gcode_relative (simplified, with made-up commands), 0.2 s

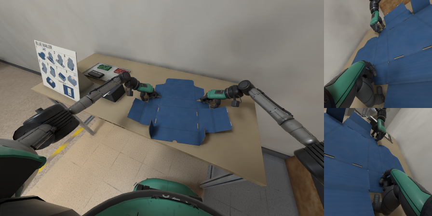R 600 -177 796, 4 8 -100, 38 92 9, 17, tips 16 25 105, 17 70 107, 6 43 74, -10 40 66, -22 39 59. L 594 185 797, 5 -8 -100, -42 90 -9, 17, tips 17 -25 106, 17 -70 107, 6 -43 74, -10 -40 66, -21 -39 60. Base. Head 10 45. Camera 122 14 1310, 62 12 -77, 17 -98 -2

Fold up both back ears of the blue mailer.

T1 G91 G1 X0.2 Y0.6 Z-0.1 A0.0 B0.0 C0.0 S18.4
T1 M100 (thumb) 0.5 0.2 0.9
T1 M100 (index) -0.4 -0.3 1.2
T2 G91 G1 X0.0 Y-0.7 Z0.4 A0.0 B0.0 C0.0 S18.7
T2 M100 (index) -0.9 -0.5 -0.2
